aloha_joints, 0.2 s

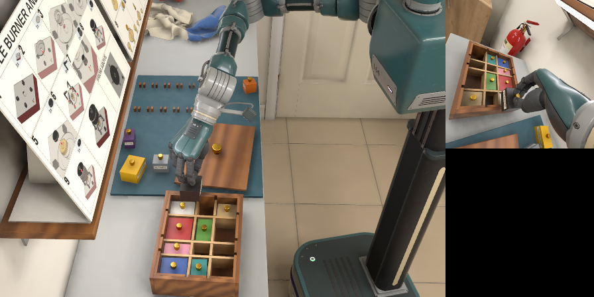R joints 78 34 -94 101 52 -40 36, 566 59 137, 12 13 -98, 67 72 18, 4, tips 15 38 124, 24 56 125, 6 57 126, -10 40 61, -20 38 57. Torso joints 743. Base. Camera 647 893 1043, -13 -70 -70, -98 19 0
[1.360, 0.587, -1.636, 1.768, 0.913, -0.695, 0.622, 0.04, 0.015, 0.038, 0.124, 0.024, 0.056, 0.125, 0.006, 0.057, 0.126, -0.010, 0.040, 0.061, -0.020, 0.038, 0.057, 0.743, 0.000, 0.000, 0.000]

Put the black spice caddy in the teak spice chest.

[1.348, 0.436, -1.617, 1.729, 0.836, -0.781, 0.725, 0.00, 0.016, 0.051, 0.119, 0.023, 0.050, 0.123, 0.006, 0.051, 0.123, -0.010, 0.041, 0.061, -0.020, 0.038, 0.056, 0.744, 0.000, 0.000, 0.000]
